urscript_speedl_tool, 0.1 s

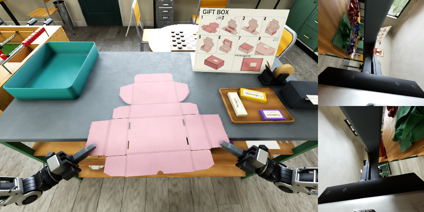R 242 505 215, -82 -1 57, 0 100 1, 2. L -246 505 202, 76 0 66, 0 -100 0, 2. Base. Head 0 52. Camera 1346, 0 78 62, 100 0 0

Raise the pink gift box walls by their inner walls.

speedl(in_tool([-0.009, -0.027, -0.006, -0.10, 0.05, 0.16]), a=5) # right
rq_move(255) # right
speedl(in_tool([0.001, 0.028, 0.004, 0.12, -0.03, -0.17]), a=5) # left
rq_move(255) # left
set_base([0.000, 0.000, 0.00])
set_head([0.00, 0.00])
